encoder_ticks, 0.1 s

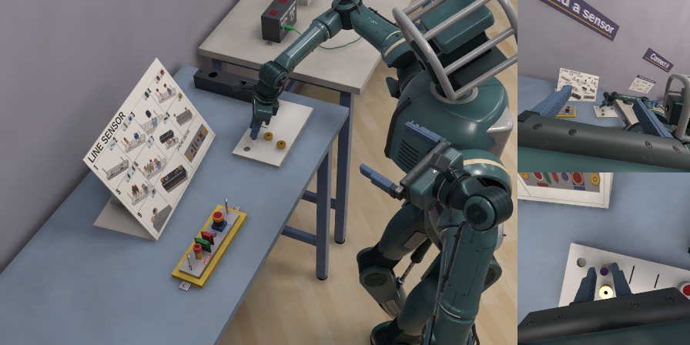R joints 80 71 -95 111 -111 66 48, 466 -346 49, 30 -2 -95, -6 -100 0, 28. L joints 50 62 40 128 -57 85 31, 238 267 532, 59 -80 -7, -78 -59 20, 110. Torso joints 439. Base. Camera 493 1111 1388, -1 -69 -72, -100 8 -6
2960,2859,972,3307,782,2796,2592,28,2612,2755,2508,3507,1404,3020,2398,110,439,0,0,2048

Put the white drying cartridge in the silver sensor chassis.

2957,2853,963,3299,774,2785,2595,28,2610,2751,2512,3509,1403,3023,2399,110,440,0,0,2048
